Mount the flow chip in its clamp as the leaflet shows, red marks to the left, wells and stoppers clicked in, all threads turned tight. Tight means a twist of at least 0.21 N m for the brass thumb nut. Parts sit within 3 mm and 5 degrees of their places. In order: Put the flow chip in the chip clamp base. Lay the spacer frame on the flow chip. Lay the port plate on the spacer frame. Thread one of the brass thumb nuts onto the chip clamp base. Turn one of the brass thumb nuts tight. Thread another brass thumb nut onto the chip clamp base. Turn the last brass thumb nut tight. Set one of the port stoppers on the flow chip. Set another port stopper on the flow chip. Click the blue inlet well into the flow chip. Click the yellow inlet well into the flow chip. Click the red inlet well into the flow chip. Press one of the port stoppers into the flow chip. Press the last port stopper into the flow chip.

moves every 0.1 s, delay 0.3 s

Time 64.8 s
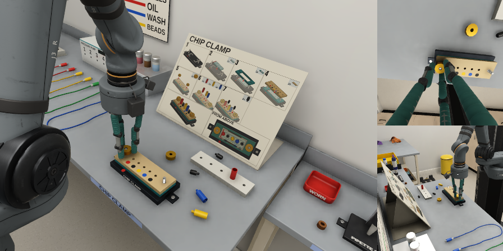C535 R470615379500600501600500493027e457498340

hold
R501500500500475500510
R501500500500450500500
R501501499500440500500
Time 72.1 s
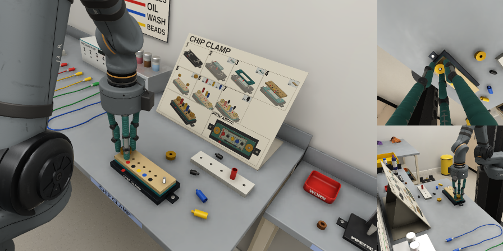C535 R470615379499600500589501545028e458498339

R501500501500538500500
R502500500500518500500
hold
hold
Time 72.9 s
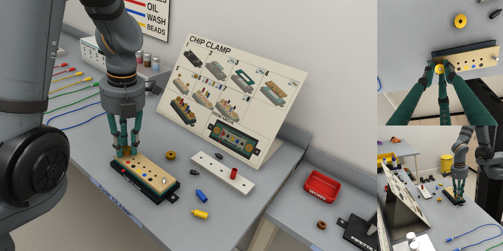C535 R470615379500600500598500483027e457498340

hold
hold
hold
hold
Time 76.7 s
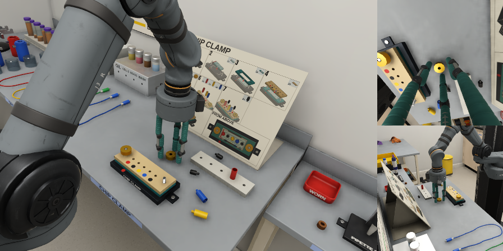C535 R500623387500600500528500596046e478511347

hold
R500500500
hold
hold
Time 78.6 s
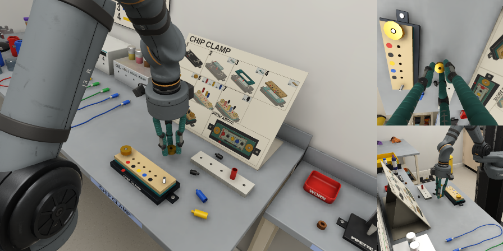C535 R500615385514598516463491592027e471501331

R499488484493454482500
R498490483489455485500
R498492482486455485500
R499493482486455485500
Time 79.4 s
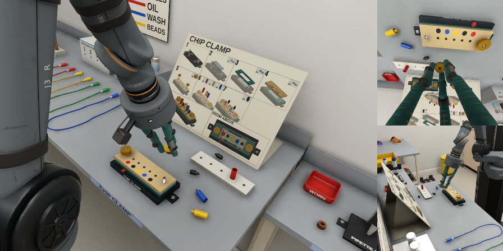C535 R498604371527591530409535476027e464494309

R498499490487472499500
R499500489486469500500
R500500487485463501500
R500502485485459502500e507502510
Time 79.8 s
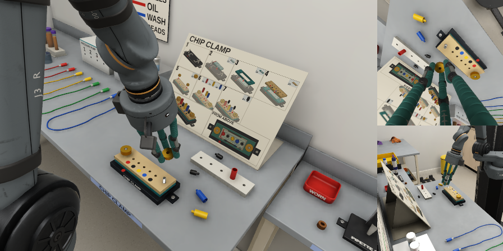C535 R497603365521595524440532427027e466494306

R500504485485454504500e507502516
R499508486486454505500e508503521
R500511491490465505500e508504522
R501512496494479503500e506504518
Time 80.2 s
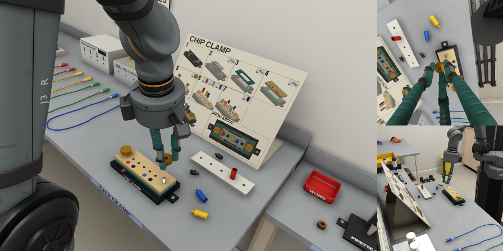C535 R497604359509599511488512401027e469495310

R500507499498490501500e502502509
hold
hold
R500500500
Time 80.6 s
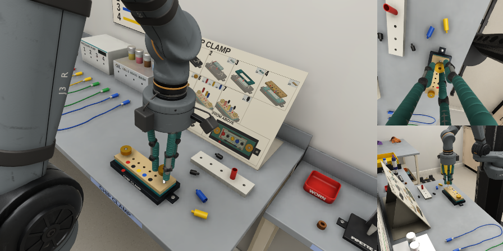C535 R497608356499600499532500405027e472497317

hold
hold
hold
R501500500500495500500
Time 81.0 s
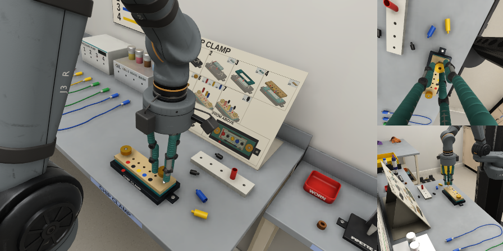C535 R497608356500600500533500406027e472497317

R502501500500491500500
R502501500500489500500
R501501500500490500500
R500503499500494499500
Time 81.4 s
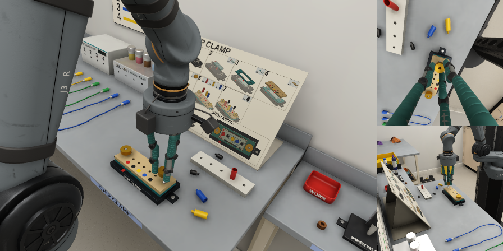C535 R497609356499600500539500408027e472497317

R500504499
R500504500
R500504500
R500504500
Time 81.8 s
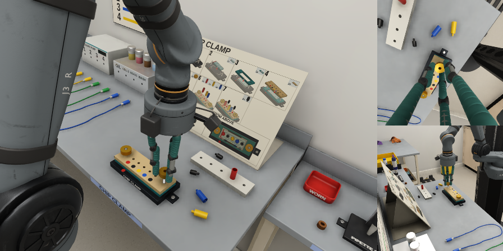C535 R497610355500600500548500412027e472497318

R500503500
hold
hold
hold
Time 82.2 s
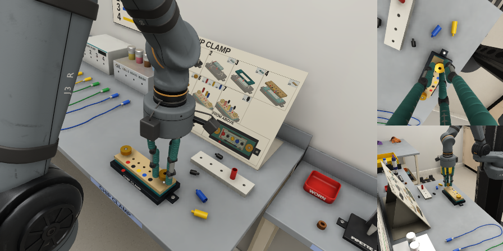C535 R497611355500600500548500412027e473497319

hold
hold
R501500500
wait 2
R501503499
R501505500500504500500
R501505500500524500500
R501503500500547500500
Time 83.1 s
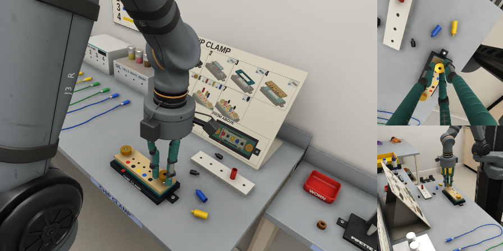C535 R497612355500600500547500412027e473498319

R502501500500557499500
R502501500500559499500
R502501500500561500500
R502501500499561500500
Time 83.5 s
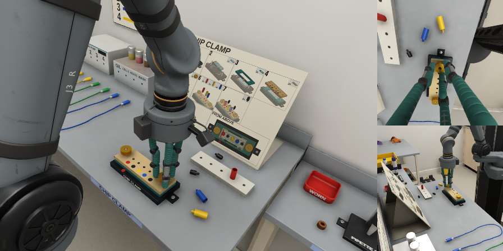C535 R497613355500600500482500402027e473497320

R502501499499561500500
R502501499499560499500
R502501499499560499500
R502501499499559500500e500500503
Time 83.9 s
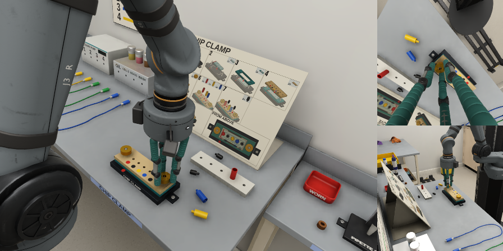C535 R497613356499600500418500443027e472497322

R502501499499560500500
R502501499499560500500
R502501499499560500500
R502501499499561499500
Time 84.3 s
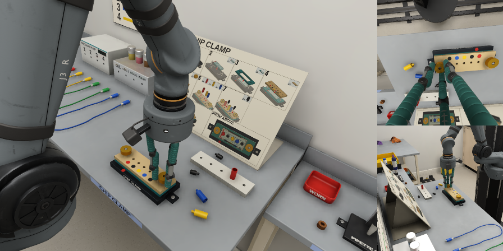C535 R497613356500600500407500537027e471496324

R502501499499560499500
R502501499499561500500
R502501499499560500500
R501501499499560499500
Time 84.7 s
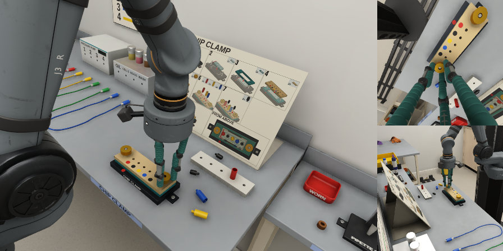C535 R497613356500600500471500596027e469496326

R501501499499560499500
R501501499499560500500
R501501499499560500500
R501501500499560500500
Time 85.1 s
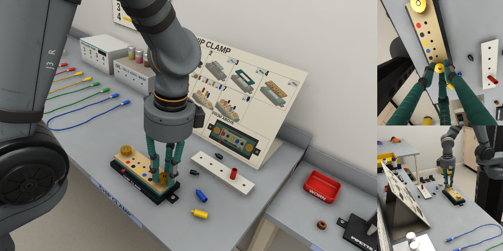C535 R497613355500600500556500583027e466496329

R501501500499560500500e497501504
R501501500499559499500
R501501500499559500500
R501501501499556500500
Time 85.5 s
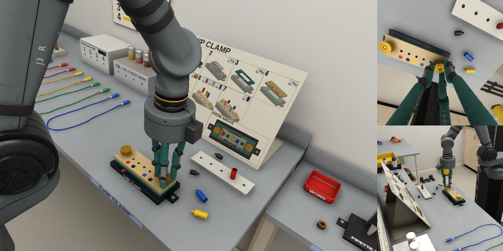C535 R497613355500600501600500508027e464496331

R501501501499535500500
hold
hold
R501501501500500499500
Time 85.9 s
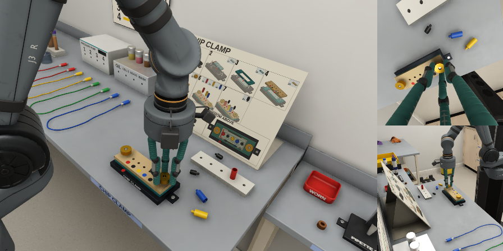C535 R497613355500600500585501448027e462497333

hold
hold
R501501501500474500510
R501501501500449500500
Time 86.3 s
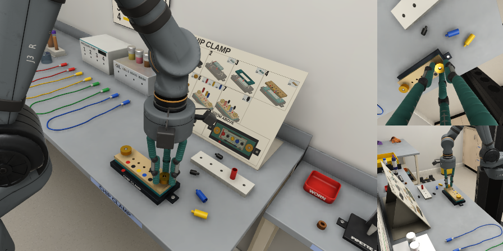C535 R497613355500600500584500446027e462497333

R501501501500440500500
R500500500500439500500e507498493
R499500499501440500500
R500500499501439500500
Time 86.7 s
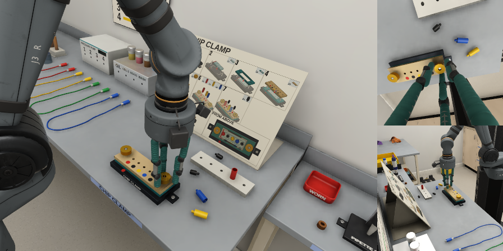C535 R498614355500600500599500513037e464497332

R500500500500440501500
R500500500500440501500
R500500500501440501500
R500500499501441500500
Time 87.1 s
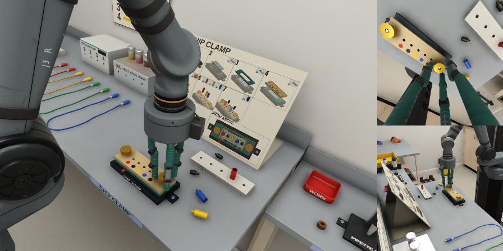C535 R498614355500600500561500580037e466496330

R500500500500440500500
R500500500500440500500
R500500500500440501500
R500500500500440501500
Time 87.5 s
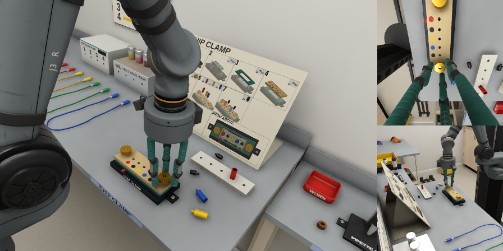C535 R498614355501600500475500597037e468496327

R500500500501440501500
R500500500501440501500
R500500500500440500500
R500500500500440500500
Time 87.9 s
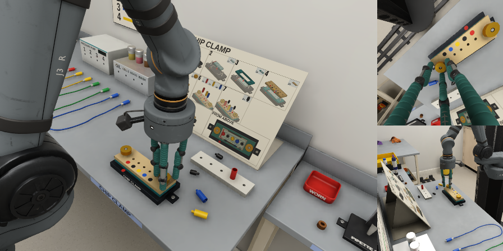C535 R498614355500600500409500541037e470496325

R500500500500441500500
R500500500500440501500
R500500500500439501500e507502493
R501500500500440500500
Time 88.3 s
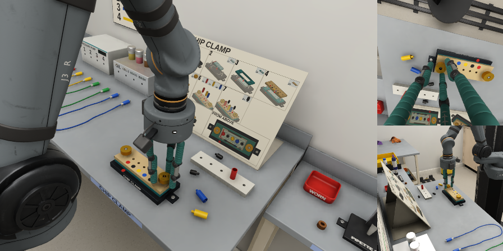C535 R498614355500600500411500455037e471497323

R501500499501440500500
R500500500501448501483
R500500500500489500500
R500500500500535500500
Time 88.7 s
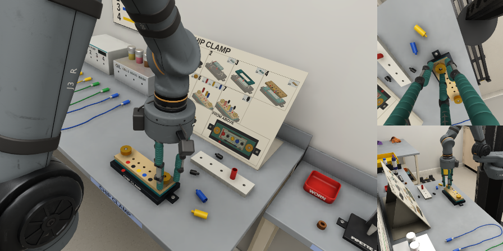C535 R498614355500600500479500402037e473498321

R501500500500557500500
R501500499500561500500
R501500499499561500500
R501500499499561500500
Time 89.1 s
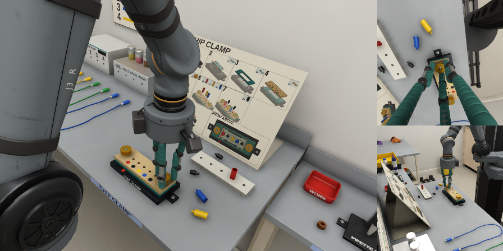C535 R497614356500600500455500410028e473497321

R501501500499561500500
R501501500499560499500
R501501500499560499500
R501500500500560500500
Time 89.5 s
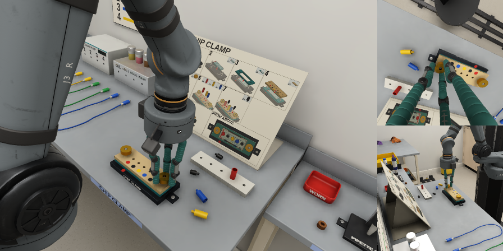C535 R497614355500600500402500480027e472497323

R502500500500560500500e498500503
R502501500499561500500
R502501500499560500500
R502501500499560499500
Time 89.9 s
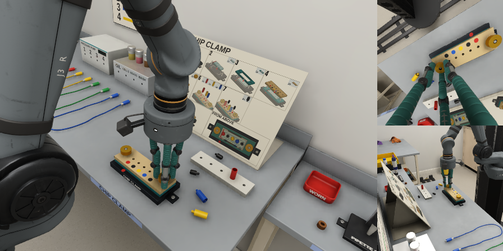C535 R497614355500600500431500572027e470496325

R502501500499561499500
R502501500500560499500
R502501500500561499500
R502501500499560499500
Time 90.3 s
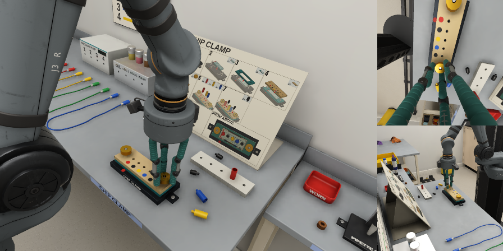C535 R497614355499600500502500600027e468496328

R502501500499560499500e497501504
R502501500499560499500
R502500500499561500500
R502500500499561500500
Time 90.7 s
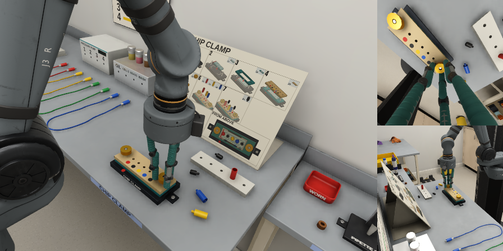C535 R497614355500600500579500561027e466496330

R502500500499560499500
R502500500499556499500
R502500500499536499500
hold
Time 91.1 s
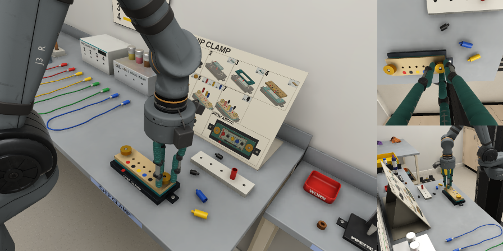C535 R497614355499600501597501476027e464497332

hold
hold
R501500500500475500510
R501500499500450500500
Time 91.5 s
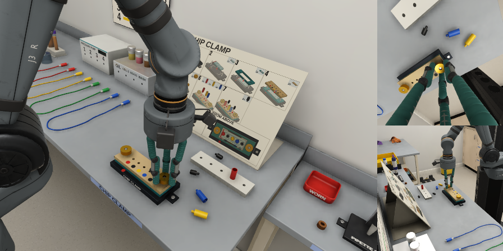C535 R497614355500600500584500446027e463497333

R501500499500440500500
R500501500500438500500
R500500501500439500500e508498493
R500500500500440500500
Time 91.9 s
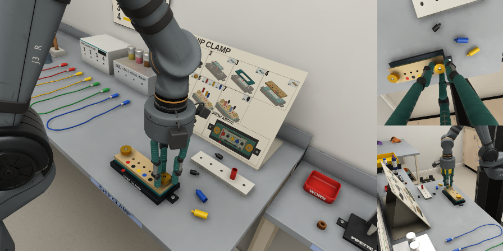C535 R498614355500600500600500502037e464497332

R500500499501440501500
R500500500501440501500
R500500500501440500500
R500500500500440500500
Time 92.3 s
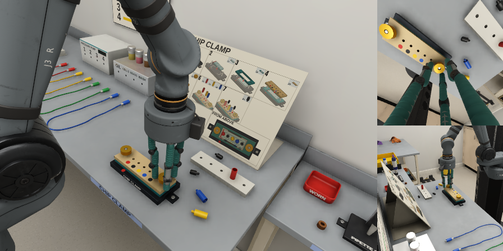C535 R498614355500600500560500580037e467496330

R500500500500440501500
R500500500500439501500
R500500500501439501500
R500500500501440501500
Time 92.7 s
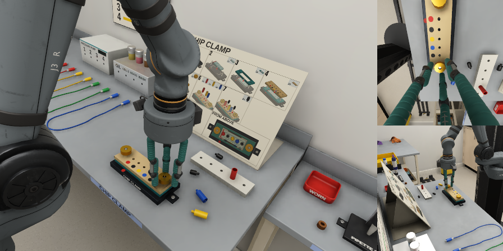C535 R498614355500600500476501597037e468496327

R500500500500440500500
R500500500500440500500
R500500500500440500500
R500500499500440501500
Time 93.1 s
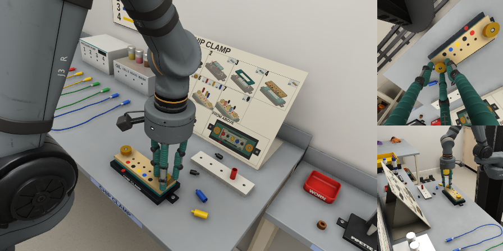C535 R498614355500600500405500531037e470496325

R500500499500440501500
R500500500501439501500
R500500500501440500500
R500500500500440500500
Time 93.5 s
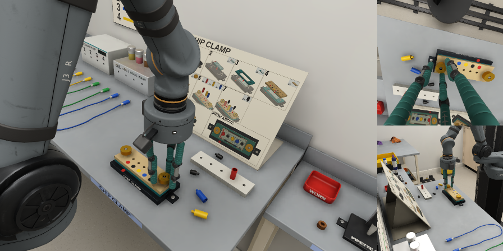C535 R498614355500600500411500455037e472497323

R500500500500440500500
R500500500500449500483
R500500500500490500500
R500500500500534500500e501501500
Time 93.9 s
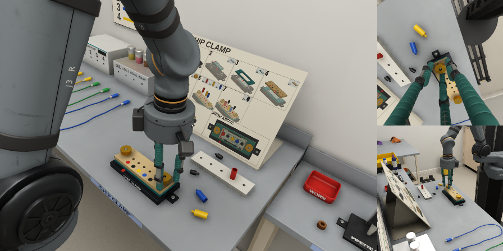C535 R498614355500600500480500402037e473497321

R501500501500556500500
R502500499500561500500
R502500499500562500500
R502500499500562500500
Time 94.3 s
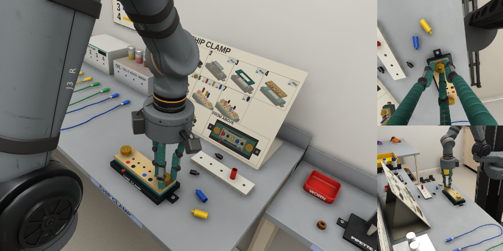C535 R497614356500600500456500410028e473498321

R502500499499562500490
R502500499499561500500
R502500499499562499500
R502500499499561499500
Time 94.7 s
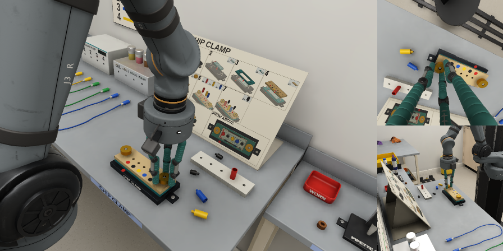C535 R497614356500600500402500478027e472497323

R502500499499561500500
R501500499499562500500
R501500499499561500500
R501500499499561500500e497500503
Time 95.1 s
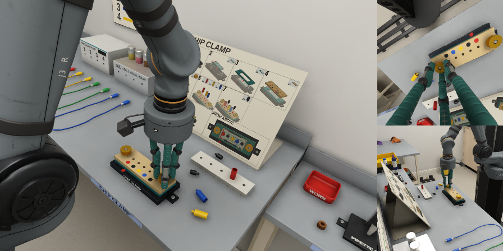C535 R497614356500600500430500571027e470496326

R501500499499561500500
R501500500499561500500
R501500500499560500500
R501500500499560500500
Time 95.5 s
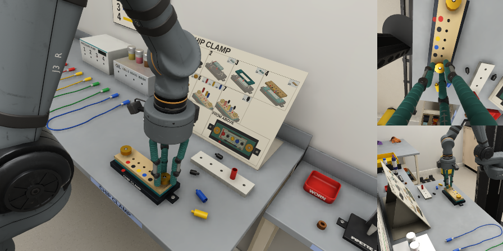C535 R497614355500600500513500599027e468496328

R501500500499561500500
R501500500499560500500
R501500501499560499500
R501500501499559499500
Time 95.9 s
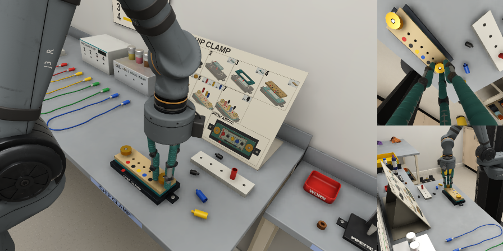C535 R497614355499600500579500561027e466497330

R501500501499560500500e497501504
R501500501499556500500
R502500501499536500500
R502500501499513500500
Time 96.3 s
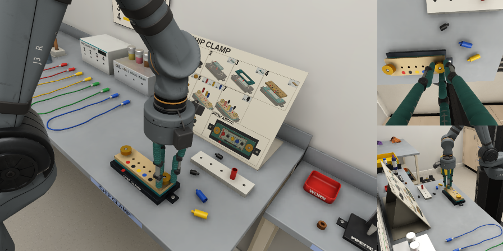C535 R497614355500600500594500466027e464497332

hold
hold
R502500501500475499510
R502500501500450500500
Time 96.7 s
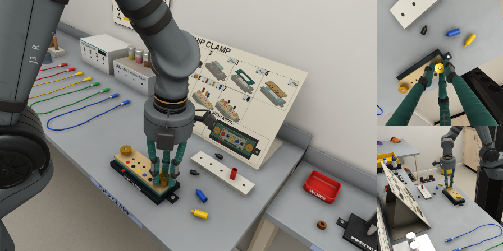C535 R497614355500600500584500446027e463497333

R502500501500438500500
R500500500500439500500
R499500499501440500500
R499500500501440500500
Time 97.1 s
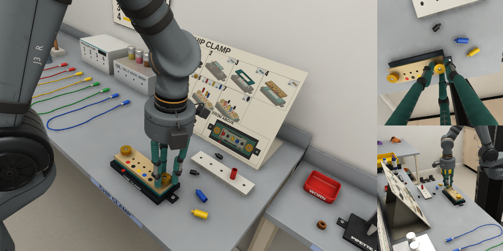C535 R498614355500600500599500514037e464497332

R500500500500440500500e508499493
R500500500500439501500
R500500499500440501500
R500500500501440501500
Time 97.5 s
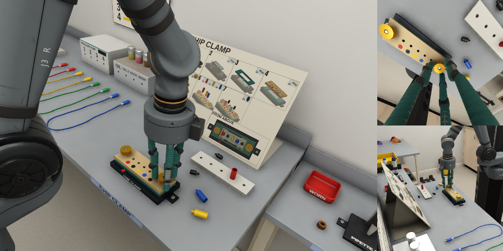C535 R498614356501600499551500586037e466496330

R500500500501440501500
R500500500500441500500
R500500500500440500500
R500500500500440501500
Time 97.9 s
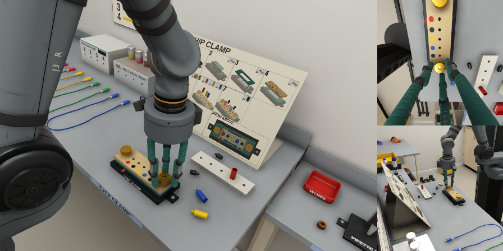C535 R498614355500600500465500594037e469496327

R500500500500440501500
R500500500501440501500
R500500500501440501500
R500500500500440500500
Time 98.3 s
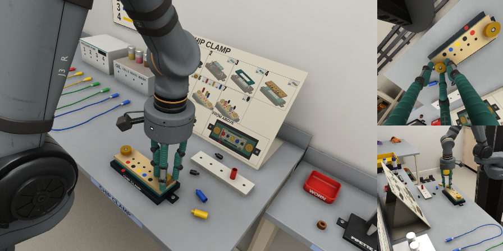C535 R498614355500600499409500541037e471497325

R500500500500440500500
R500500500500440500500
R500500499500440501500
R500500499500440501500
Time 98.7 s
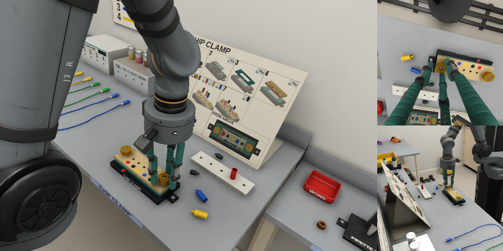C535 R498614356500600500411500454037e472497323

R500500500501440500500
R500500500501447500483
R500500500500489500500
R500500500500535500500e501501500
